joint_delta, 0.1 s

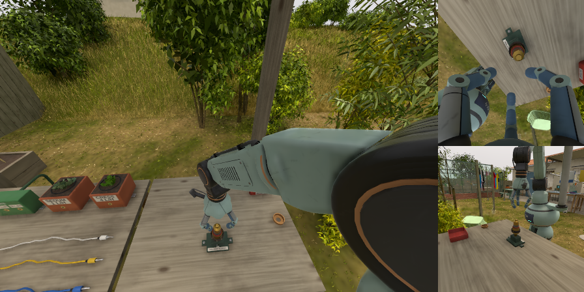R joints -38 15 113 -6 50 89, 333 254 1040, -2 -4 -100, 69 -73 2, 57, tips 0 -37 146, 31 19 147, -31 18 147. Torso joints 308. Base. Camera 57 220 1576, 80 10 -59, 12 -99 0

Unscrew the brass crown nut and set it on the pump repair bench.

R511500493513469721501t500500500i500500500m500500500 B500500500
